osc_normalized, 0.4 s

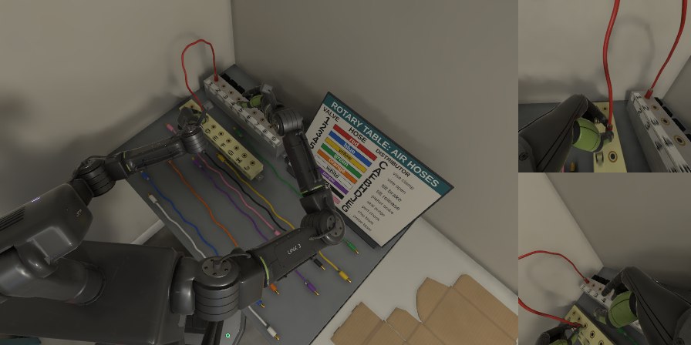R 622 -212 195, 21 83 -52, 94 -32 -14, 13, tips 15 27 125, 15 67 126, 7 43 74, -10 40 66, -21 39 59. L 620 -67 85, 57 -32 -76, -51 -86 -2, 1, tips 16 -35 124, 16 -58 126, 7 -45 62, -11 -43 55, -22 -42 51. Base. Camera -13 -301 1034, 42 2 -91, 8 -100 1

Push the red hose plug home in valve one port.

[0.000, 0.000, 0.000, 0.000, 0.000, 0.000, 0.73, 0.000, 0.000, 0.000, 0.000, 0.000, 0.000, 0.000, 0.000, 0.000, 0.000, 0.000, 0.000, 0.000, 0.000, 0.000, 0.037, -0.022, -0.017, 0.012, 0.012, 0.001, 1.00, -0.005, 0.007, 0.002, -0.002, 0.002, -0.003, 0.000, 0.000, 0.000, 0.000, 0.000, 0.000, 0.000, 0.000, 0.000, 0.000, 0.000, 0.000]
